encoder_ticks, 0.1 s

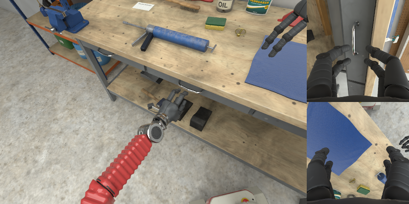R joints 152 16 -116 67 135 -100 -46, 570 -111 332, 0 0 -100, 0 100 0, 126, tips 18 -74 147, 18 74 147, -18 74 147, -18 -74 147. L joints 100 71 -102 114 128 -1 134, 639 205 87, 69 -69 -24, 17 -17 97, 33, tips 18 25 147, 18 -25 146, -18 -25 146, -18 24 147. Torso joints 223. Camera 233 339 690, 56 -1 -83, -19 -97 -12
3778,2234,726,2808,3587,905,1523,126,18,-74,147,18,74,147,-18,74,147,-18,-74,147,3191,2851,891,3343,3503,2036,3577,33,18,25,147,18,-25,146,-18,-25,146,-18,24,147,223

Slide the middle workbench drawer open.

3778,2233,726,2808,3587,905,1523,126,18,-74,147,18,74,147,-18,74,147,-18,-74,147,3006,2814,1074,3310,3488,2038,3537,30,18,24,147,18,-24,146,-18,-24,146,-18,22,147,223
